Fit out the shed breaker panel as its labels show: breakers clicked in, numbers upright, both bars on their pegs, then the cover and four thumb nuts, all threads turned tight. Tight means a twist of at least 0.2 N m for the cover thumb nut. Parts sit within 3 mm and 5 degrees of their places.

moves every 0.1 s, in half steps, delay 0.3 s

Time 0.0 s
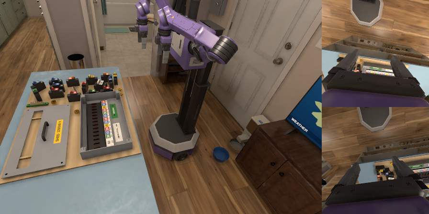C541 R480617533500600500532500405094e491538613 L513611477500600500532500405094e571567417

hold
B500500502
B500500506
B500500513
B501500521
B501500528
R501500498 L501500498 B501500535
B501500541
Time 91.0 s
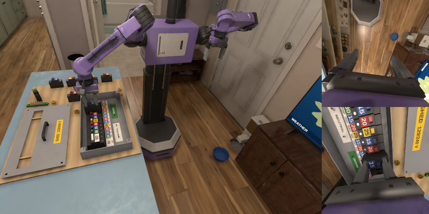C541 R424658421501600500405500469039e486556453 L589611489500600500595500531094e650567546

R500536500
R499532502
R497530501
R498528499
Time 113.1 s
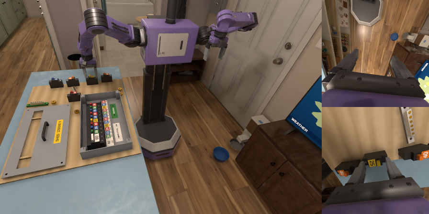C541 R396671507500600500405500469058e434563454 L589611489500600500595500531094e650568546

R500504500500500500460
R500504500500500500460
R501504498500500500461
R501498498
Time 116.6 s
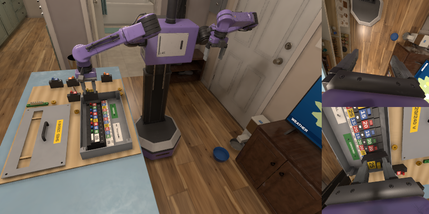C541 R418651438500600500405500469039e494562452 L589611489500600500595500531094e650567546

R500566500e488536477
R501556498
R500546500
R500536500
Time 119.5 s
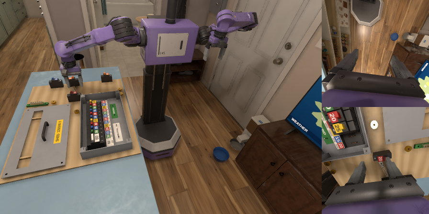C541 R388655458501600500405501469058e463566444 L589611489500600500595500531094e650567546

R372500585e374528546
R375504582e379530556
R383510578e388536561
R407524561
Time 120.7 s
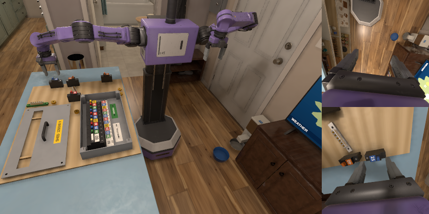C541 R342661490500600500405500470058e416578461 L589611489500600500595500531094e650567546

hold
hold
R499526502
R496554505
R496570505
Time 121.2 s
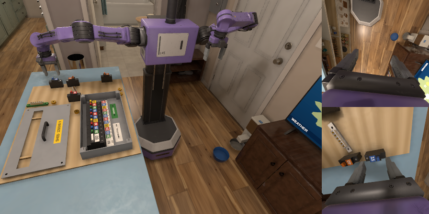C541 R342661490500600500405500470058e416578461 L589611489500600500595500531094e650567546

R497560503
R500536500
R502516501
hold
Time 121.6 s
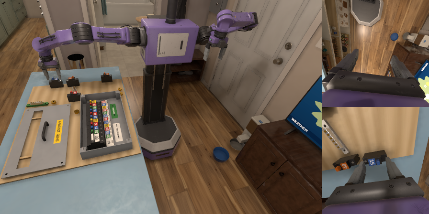C541 R342669490500600500405500470058e414581462 L589611489500600500595500531094e650567546

R502502501500498500460
R500502500500498500460
R498502499500500500460
R498502499500500500490
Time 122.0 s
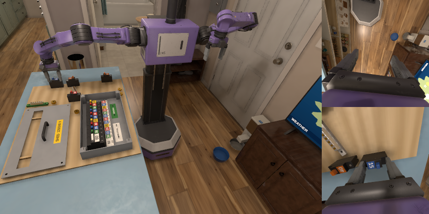C541 R342672490500600500405500470056e413582463 L589611489500600500595500531094e650567546

R498496499500500500490
R500472500500500500490
R500436500e516480488
R501390498e526464485
R508362496e532454485
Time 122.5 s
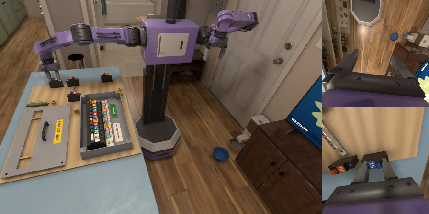C541 R342672490500600500405500470039e413582463 L589611489500600500595500531094e650567546

R539370477e558444470
R575400455e586444454
R612442431e614454438
R631474418501498498500e631464437
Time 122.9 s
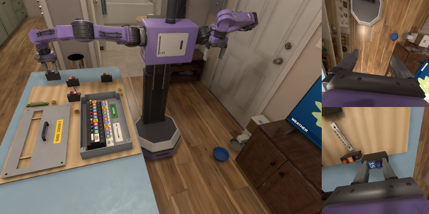C541 R342653490500600500405500470039e417577460 L589611489500600500595500531094e650567546

R643494413e641474444
R645500412e648480457
R645502414e652484470
R643502413e654486484
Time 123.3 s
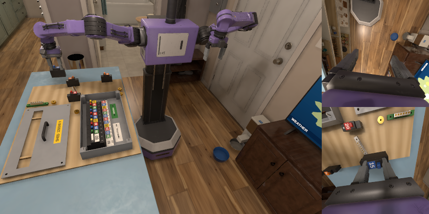C541 R361643478499600500405499469039e434568451 L589611489500600500595500531094e650567546

R643502413501498498500e655488501
R643500413e655492515
R642504415e648496528
R637510419e635502537
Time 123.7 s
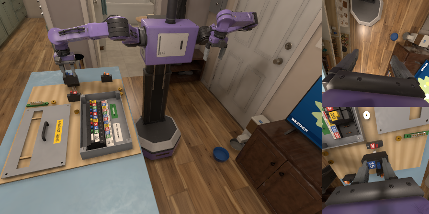C541 R385644463499600500405499469039e461565445 L589611489500600500595500531094e650567546

R608526436e602510530
R573538456
R536534478
hold
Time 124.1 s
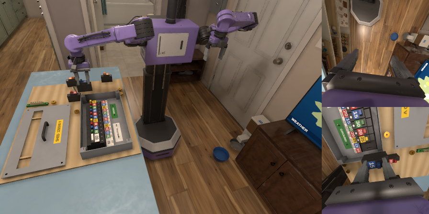C541 R410644448499600500405499468039e487565448 L589611489500600500595500531094e650567546

hold
hold
hold
hold
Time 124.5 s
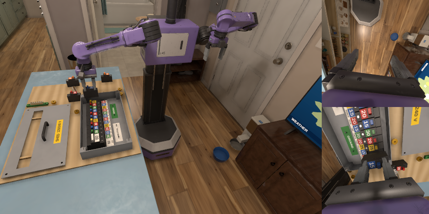C541 R416650444500600501405500468039e495567451 L589611489500600500595500531094e650567546

hold
hold
hold
hold
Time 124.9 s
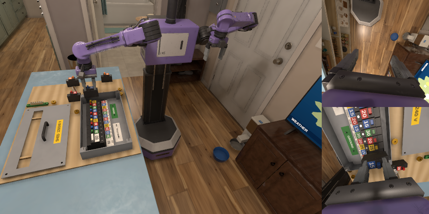C541 R416649444500600500405500468039e495567451 L589611489500600500595500531094e650567546

R499512502
R499528502498500499500
R499550502
R500562500e489528482
R500568500e494538479
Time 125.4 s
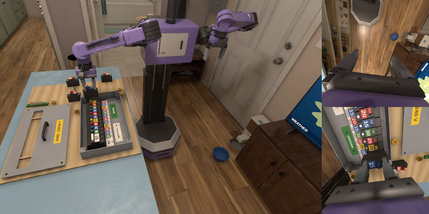C541 R416650444500600500405500468039e495567451 L589611489500600500595500531094e650567546

R503566499
R503556499
R501546498
R500536500
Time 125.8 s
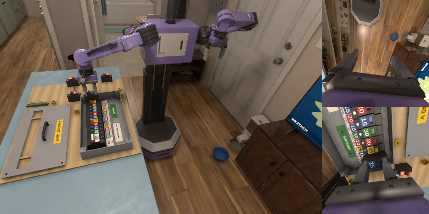C541 R416660444500600500405500468039e493571448 L589611489500600500595500531094e650567546

R499530502
R500526500
R500524500e500518494
R500524500
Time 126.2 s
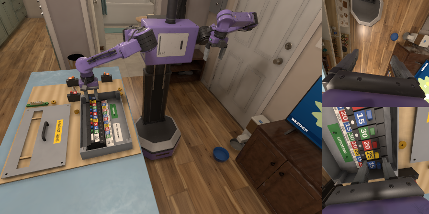C541 R416669444500600500405500468039e491576445 L589611489500600500595500531094e650567546

hold
hold
hold
R500514500
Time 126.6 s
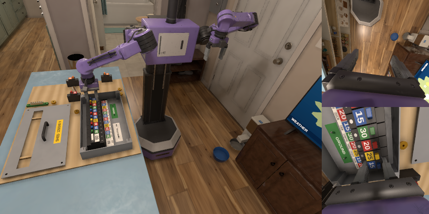C541 R417670444500600500405500468039e490577444 L590611490500600500595500531094e650567546

R500504500500500500519
R500500500
hold
R502496501
R502490501
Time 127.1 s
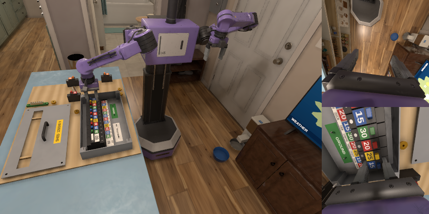C541 R417670444500600500405500468040e491577445 L589611490500600500595500531094e650568546

R500470500
R495448503e509476511
R471428512e491470508
R442422526e465472497
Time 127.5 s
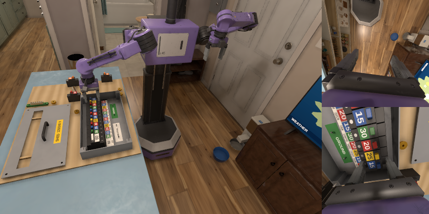C541 R417670444500600500405500468058e491576445 L589611489500600500595500531094e650567546

R408444540e422482482
R384472549500502500500e391498472
R372500552e372512472
R377512551502502501500e374520479
